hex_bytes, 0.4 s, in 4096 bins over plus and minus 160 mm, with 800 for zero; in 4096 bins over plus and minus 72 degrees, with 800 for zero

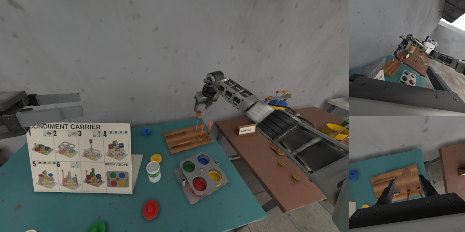R 157 367 571, -9 94 33, 97 0 26, 62. L -216 128 218, 78 19 59, 62 -16 -77, 110. Base. Camera 560, 0 60 80, 100 0 0

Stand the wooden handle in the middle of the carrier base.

8188149337F77EE7FD6F8800800800800800800000800800800
